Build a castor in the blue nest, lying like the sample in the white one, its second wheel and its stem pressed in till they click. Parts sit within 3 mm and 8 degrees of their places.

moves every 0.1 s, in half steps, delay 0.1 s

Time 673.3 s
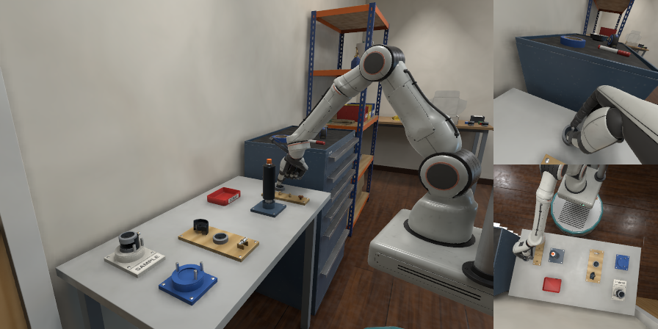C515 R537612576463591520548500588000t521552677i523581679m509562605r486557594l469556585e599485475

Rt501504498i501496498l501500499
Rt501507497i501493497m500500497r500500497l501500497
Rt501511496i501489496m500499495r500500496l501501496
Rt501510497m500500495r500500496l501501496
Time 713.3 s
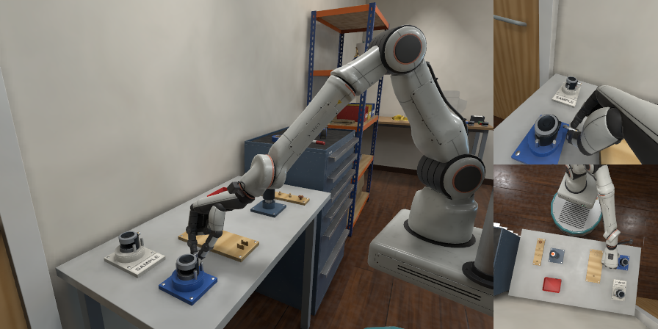C515 R465608422474592473417493556000t523553676i523580677m509564588r485561579l469560572e587481431

R503498492500502500500
R499500492
R497498493
R497498493
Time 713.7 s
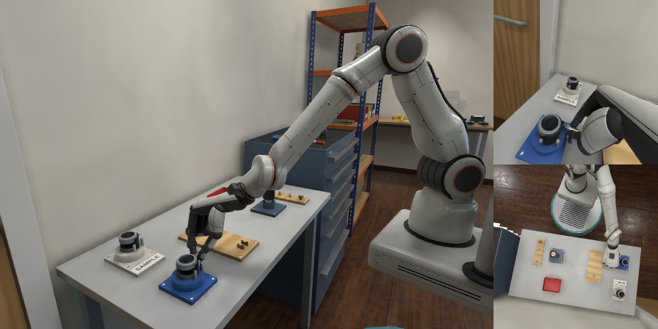C515 R465608420473593473418493556000t523553676i523580677m509564588r485561579l469560572e587481430

R497498493
R497498493
R497496493
R496496491
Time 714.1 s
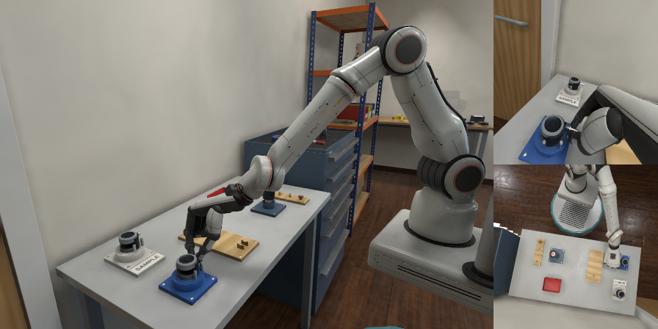C515 R464607418473593473418493556000t523553676i523580677m509564588r485561579l469560572e587482429

R496498491
R497498493
hold
R502498499
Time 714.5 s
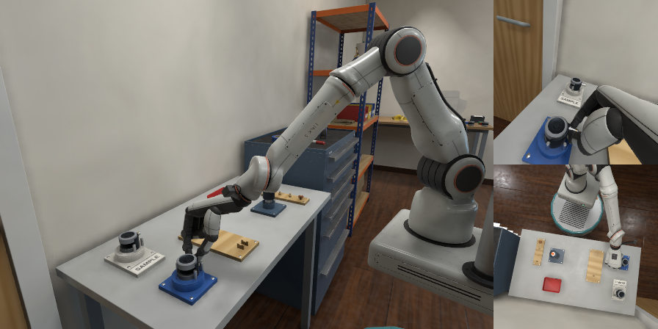C515 R463607416473593473418493556000t522553676i523581677m509564588r485561579l469560572e586482428

hold
hold
R500498494t502507499i501492498m500500501
R497498488t502508498i501491497
R497498486t503509497i501489496
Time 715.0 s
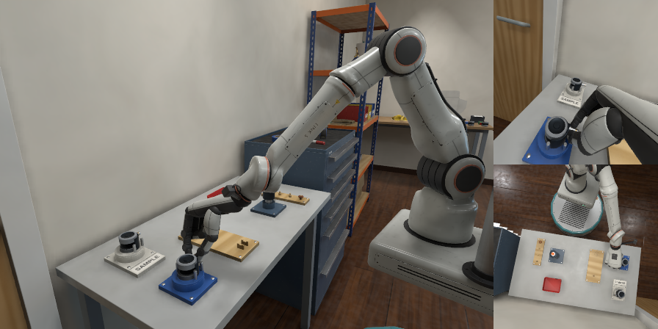C515 R463607416473593473418493556000t521553676i523581678m509564589r485561579l469560572e586482428

R493500483t505512496i502486495
R493500481t506514496i503484494
R493500481t505517495i503482494
Rt506520493i504480492
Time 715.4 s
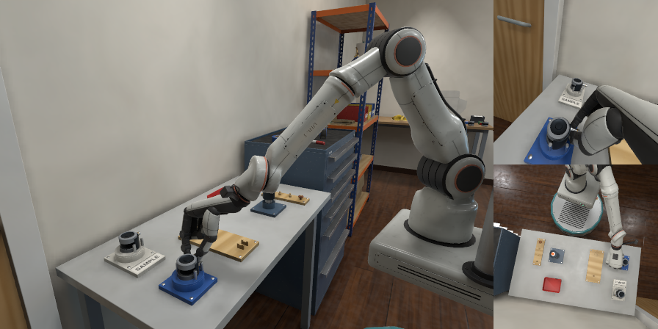C515 R462607415474593474418493557000t518554675i523581677m509564589r485561579l469560572e585483428

Rt507522492i504477491
hold
hold
R502502495t506516495i503483494
